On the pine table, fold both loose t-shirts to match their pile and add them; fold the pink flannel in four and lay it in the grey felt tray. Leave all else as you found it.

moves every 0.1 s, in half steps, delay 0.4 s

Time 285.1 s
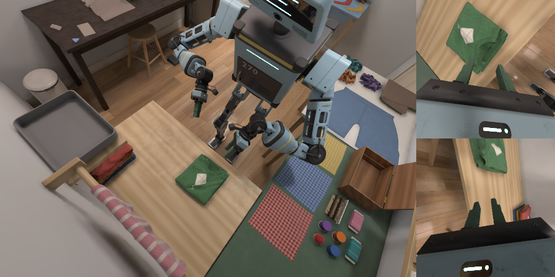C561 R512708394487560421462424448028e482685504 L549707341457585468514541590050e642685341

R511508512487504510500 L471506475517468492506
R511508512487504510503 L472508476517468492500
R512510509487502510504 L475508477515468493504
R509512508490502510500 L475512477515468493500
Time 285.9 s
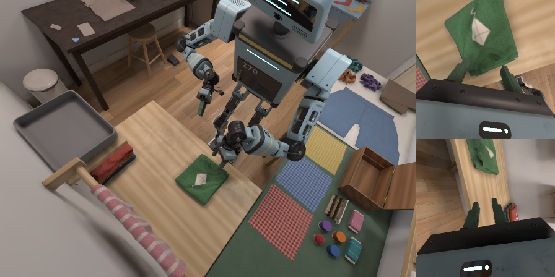C561 R517711399476543413472411464028e492691514 L537710330481595476470517594070e619684345

R511518504488504511503 L475524477515468493504
R511518504487504510500 L476524478515470493500
R511520504489502508500 L477526480514472495504
R510518503489502508500e521512504 L479526483512476496500
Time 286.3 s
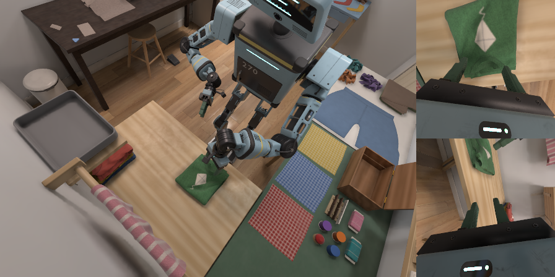C561 R519714400471534411478407472034e498695517 L532714325491599485448508585078e608680347

R511520502490502510503e521512501 L483528485509480496504
R512520503492502509500 L489526488508484497500
R511518502490502507500 L492524493504490499500
R510518503490502507500 L499530498
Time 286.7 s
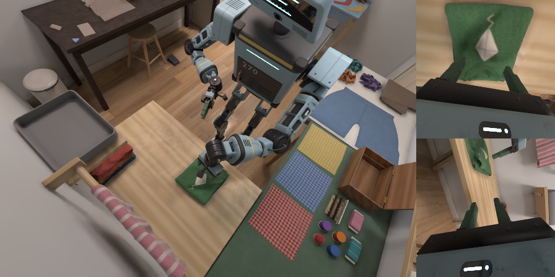C561 R522718401467524409484403480037e505698519 L527719320498600495431502572086e598675350

R508516501490502507503 L499530498
R508514501492502506500 L500532500
R508512501494502505500 L500530500
R507510502496502505500 L500528500
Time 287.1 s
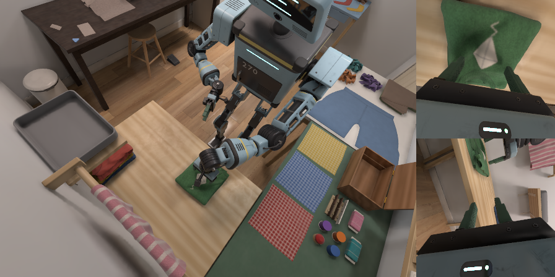C561 R524722402464515408490401488040e510700520 L524725318500600500424500565090e594673352

R504508502497502502500 L500520500
R501504502498500501500 L501512502
R500500500498500501503
L500502500
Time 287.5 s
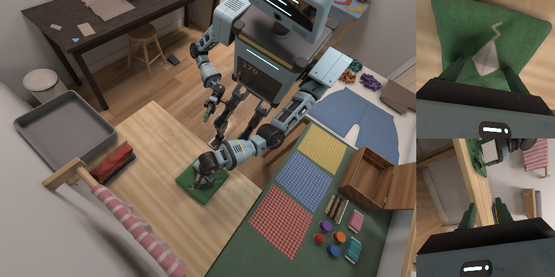C561 R526725402463508408494400494043e512702519 L525731318500600500424500565090e593674353

hold
hold
hold
L500502500
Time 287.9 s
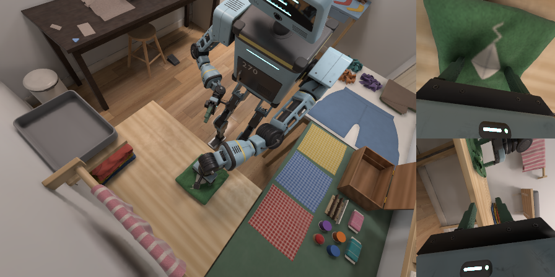C561 R526726402462506408496400495046e513702519 L525733318500600500424500565090e593674353

L500504500
L498506501500506500500
L500504503500512500500
L498502504500522500500
L498504504500532500500
L496502505500538500500
L498502504500538500500
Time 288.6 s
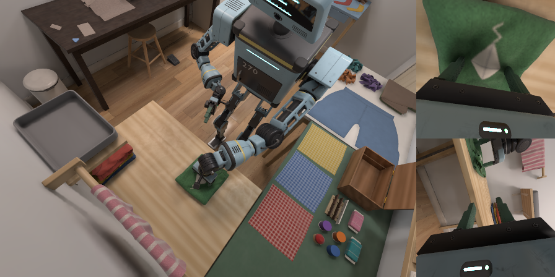C561 R526726402462506408496400495046e513702519 L524734318500600500426500567090e593674353

L498504504500538500500
L498504504501538502500
L496502505501540502500
L496502505500540500500
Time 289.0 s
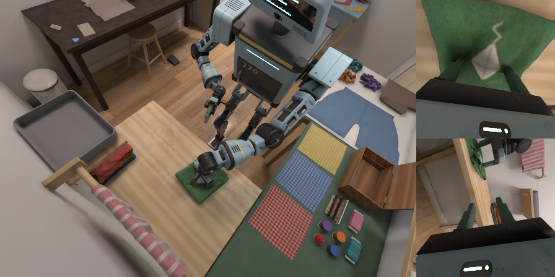C561 R526726402462506408496400495046e513702519 L524734319500600500443500582090e593674353

L496502505500538500500
L498502507500538500500
L498502507500540500500
L496504508500540500500
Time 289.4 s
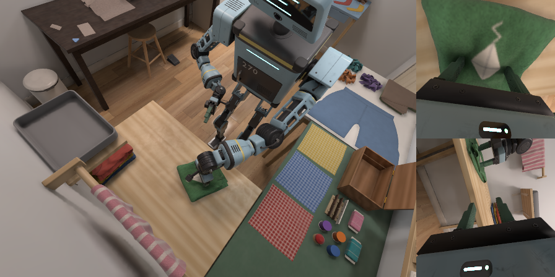C561 R526726402462506408496400495046e513702519 L523734320500600500468500595090e593673353

L495502506500538503500
L495502506501538502500
L496502508500540500500e499494496
L494502509500540500500e499494496
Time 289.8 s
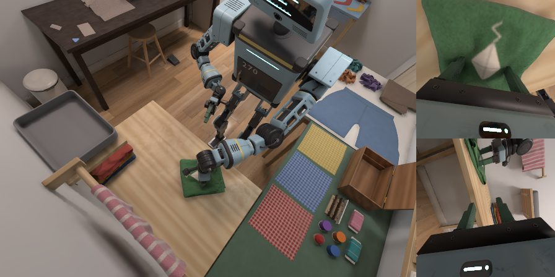C561 R526726402462506408496400495046e513702519 L523734321501600500496500600090e592673353

L496502508500538500500e500496497
L494502509500538500500
L494502509500538500500
L494504509500540500500
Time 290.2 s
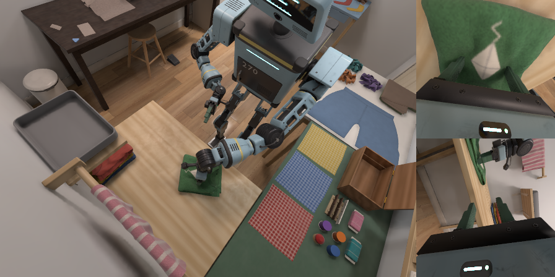C561 R526726402462506408496400495046e513702519 L522734323500600500524500597090e593672352

L494502509501540502500
L494502509501538502500
L496502508500538500500
L494502509500538500500
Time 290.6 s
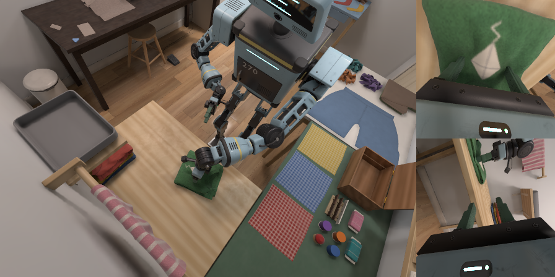C561 R526726402462506408496400495046e513702519 L521734325501600500550500587090e592672352

L493502508500538500500
L493502508498538501500
L494502509498540501500
L496502508500540500500
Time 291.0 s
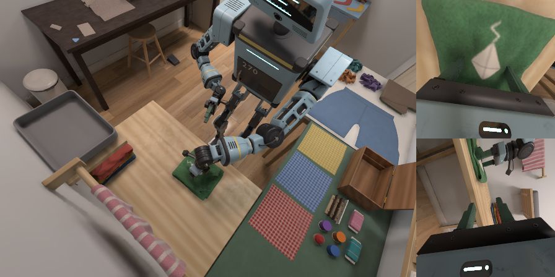C561 R526726402462506408496400495046e513702519 L520734326500600500572500569090e591671353

L495500506500538500500
L493502508500538500500
L494502509500538500500
L496502511500538500500
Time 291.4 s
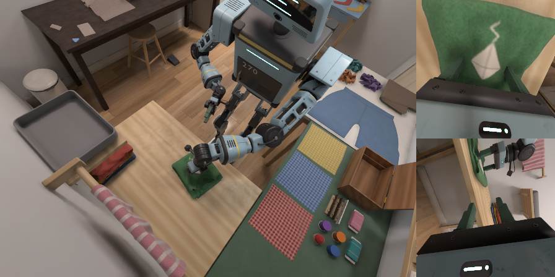C561 R526726402462506408496400495046e513702519 L519734328500600500589500546090e591671353

L496502511501538502500
L496502511501538502500
L497502512498538501500
L497502515498538501500
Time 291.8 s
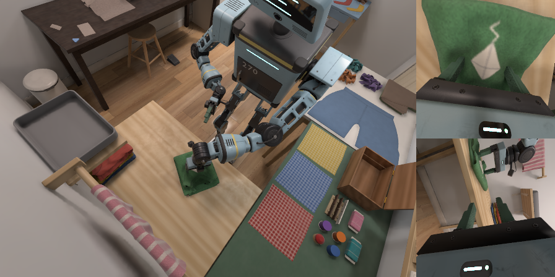C561 R526726402462506408496400495046e513702519 L517734330500600500598500520090e590670353

L498502517500538500500
L499502516500538500500
L499502516500538500500
L499502516500538500500
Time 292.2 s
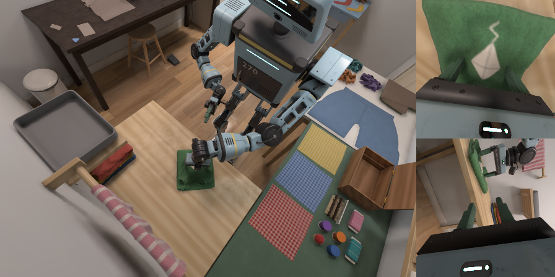C561 R526726402462506408496400495046e513702519 L516734333500600499600500491090e590671353

L501502517501538502500
L501502517501536502500
L499502516500530500500
L498500511500524500500
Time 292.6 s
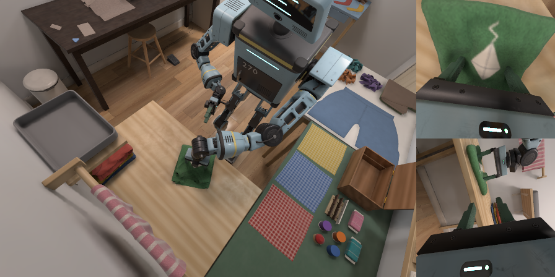C561 R526726402462506408496400495046e513702519 L516734336500600500593500464090e591671353

L498500507
L500502503500504500500
hold
hold
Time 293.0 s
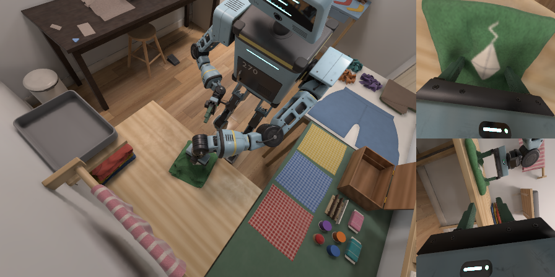C561 R526726402462506408496400495046e513702519 L516734339500600500582500442090e591672353

hold
hold
hold
hold
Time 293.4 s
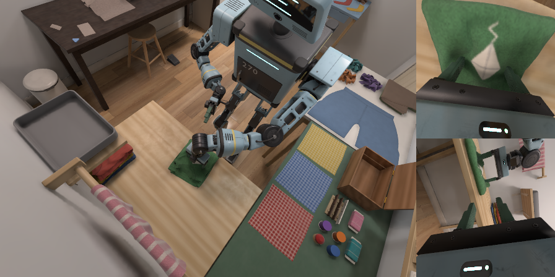C561 R526726402462506408496400495046e513702519 L516734340500600500579499439090e591672353

hold
L500504500501504502500
L500504500501508502500
L500504507500514500500
L500504513500518500500
L500504523500520500500e503500498
L502504529500518500500
L503502530
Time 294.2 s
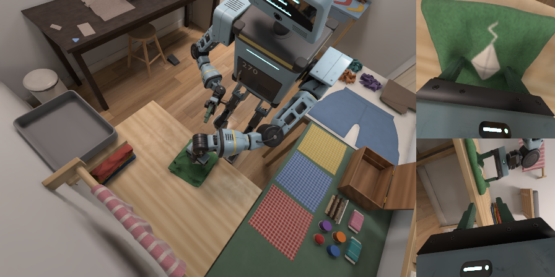C561 R526726402462506408496400495046e513702519 L516734341500600500576500435090e592672353

L507504532503498500500
L511504534
L512502536500496500500
L513504538500496500500
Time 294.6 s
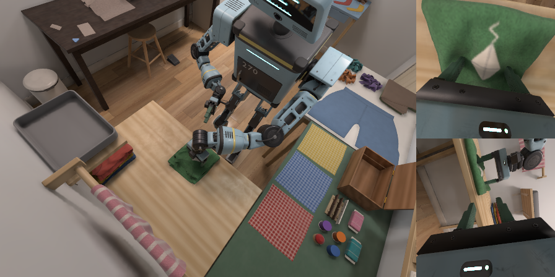C561 R526726402462506408496400495046e513702519 L516734346500600499568499427090e592672353

L512504536
L509502528502498499500
L507502522502498499500
L505504514
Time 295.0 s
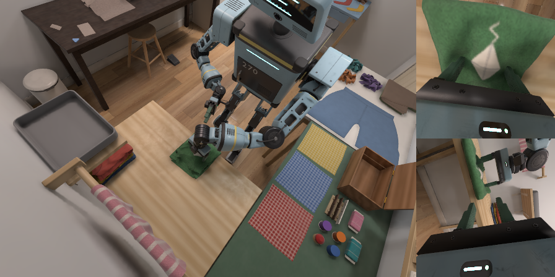C561 R526726402462506408496400495046e513702519 L518734353500600499570500429090e595675352

hold
hold
hold
hold
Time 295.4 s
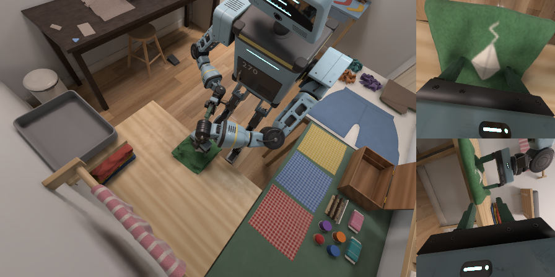C561 R526726402462506408496400495046e513702519 L520734358500600499571500430090e596677353

L504502502
L508502507
L509504508
L509500508500498500495
L506482505
L504464502500500500495
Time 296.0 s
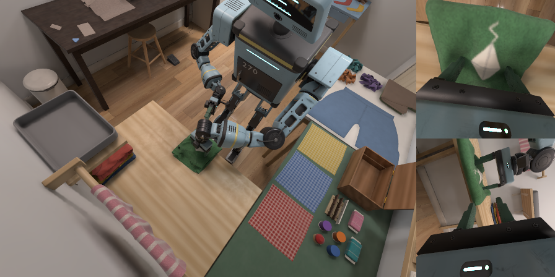C561 R526726402462506408496400495046e513702519 L521734359500600500571500430090e597677353

L503448500
L503444500501500502497
L506454501502498503500
L508466501501496504497
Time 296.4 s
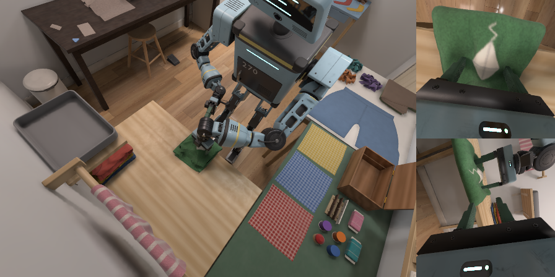C561 R526726402462506408496400495046e513702519 L522730360500600499571499430081e598677351

L511476502502494509500
L512482503504490515500
L515486503503486520500
L518486504503484523495
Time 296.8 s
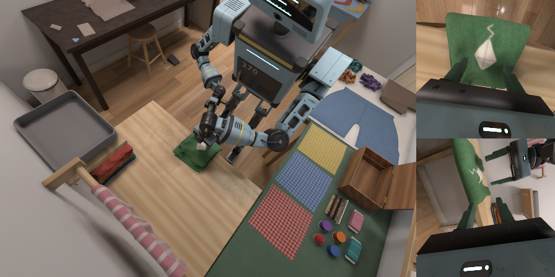C561 R526726402462506408496400495046e513702519 L523721360498600500572502431075e599675348

L519486505503482528500
L520488507505480529500
L523490507506480531500
L523492507506480531495
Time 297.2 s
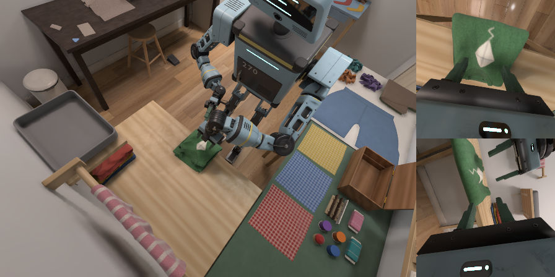C561 R526726402462506408496400495046e513702519 L526717361483599501577513438070e609678345

L520494507504480532500
L520494507503480530500
L523496507503480530500
L523498507503480530495
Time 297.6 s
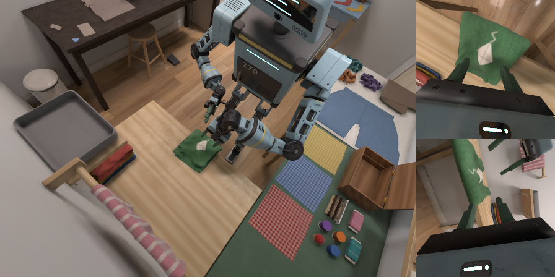C561 R526726402462506408496400495046e513702519 L531714363461592500580534451065e623685344

L523500507505480529500
L525500506505480529500
L526504508503482530500
L527506509503482530496
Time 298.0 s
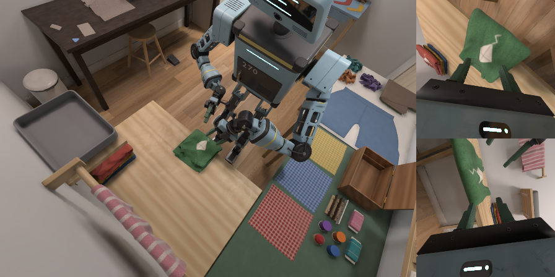C561 R526726402462506408496400495046e513702519 L536713365442581494577553463060e638692347

L529508508505482529500
L530512510503480528500
R500502500 L531516511503480528500
L533516510502480529496
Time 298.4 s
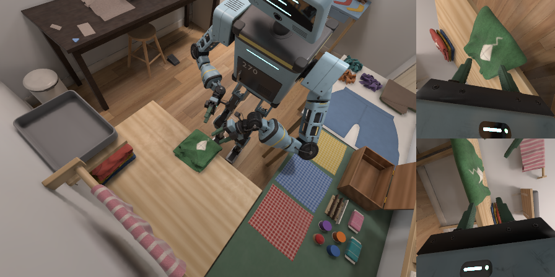C561 R526726402462506408496400495046e513702519 L541714367426566487567570475056e653697355

R500504497 L532518509503482530500
R501506494 L529520508505482529500
R498510491 L523522507503482528500
R500512490498500501500 L520522507502482526497
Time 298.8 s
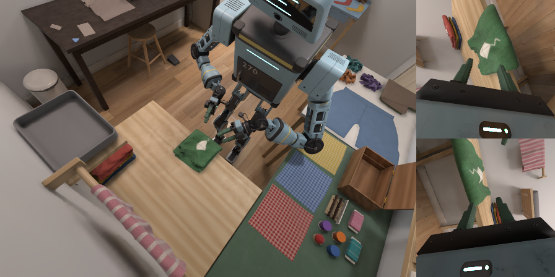C561 R526726402462506408496400495046e513702519 L548717369416550477554583486052e668702368

R499514488 L515522503502482526500
R499516488 L512522503503484523500
R500510493 L508516501501490514500e500508596
R500504497 Le493504570
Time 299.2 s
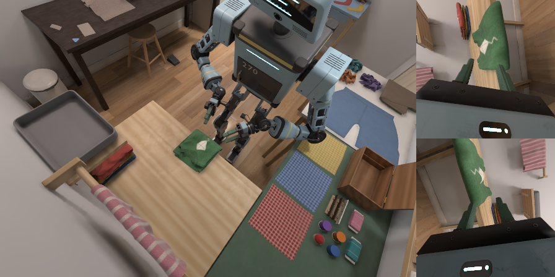C561 R526728400462506408496400496046e514703517 L553721371411532467536593494049e678706388

L502502499500498500500e492504552
Le490502543
Le489502538
Le489500538
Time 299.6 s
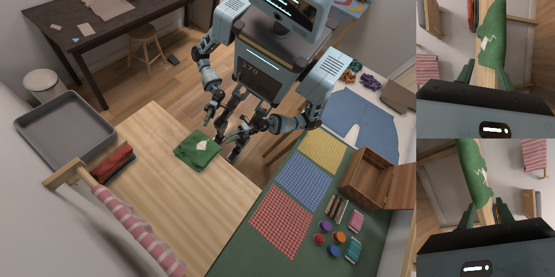C561 R526730399462505408496400496046e514704516 L554724372411522461525597498049e679708408

Le489500536
Le488500534
R499506496498500501500 L502512499502494509500
R500514490 L502524499502488519500
